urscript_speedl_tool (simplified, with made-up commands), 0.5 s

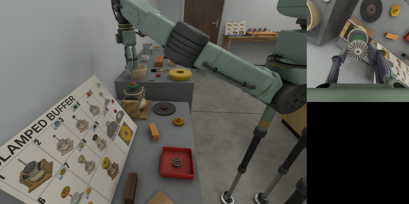R -117 208 691, 0 100 0, 45 0 -89, 56. Camera 470, -2 52 85, 100 4 0

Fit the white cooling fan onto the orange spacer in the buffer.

speedl(in_tool([0.001, 0.000, 0.015, 0.00, 0.00, 0.00]), a=5)
rq_move(156)
